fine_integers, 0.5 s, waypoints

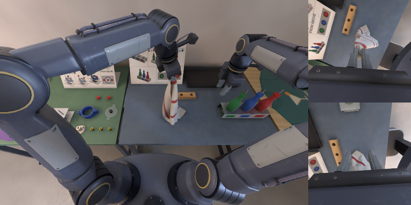R 436 -330 286, 0 0 -100, -100 1 0, 42. L 422 -78 380, 22 -26 -94, -95 -27 -15, 9. Base. Head 0 55. Camera 44 -1 733, 57 0 -82, 0 -100 0
43615,-32968,28583,-22127,22283,-61,4157,42232,-7800,38028,23954,-18560,5232,926,0,0,0,-13,9608

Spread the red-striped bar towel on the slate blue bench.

43446,-28626,27486,-22135,22271,-39,4157,44802,-1014,27890,24050,-19040,3718,0,3,-5,1,12,9599
